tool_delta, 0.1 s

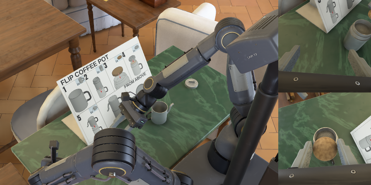R -78 976 758, -63 69 -35, -49 0 87, 48. L -237 983 650, 12 62 78, 99 0 -16, 94. Camera 1121, 0 71 70, 100 -1 0

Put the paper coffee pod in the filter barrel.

R513500523500500500497 L500500500
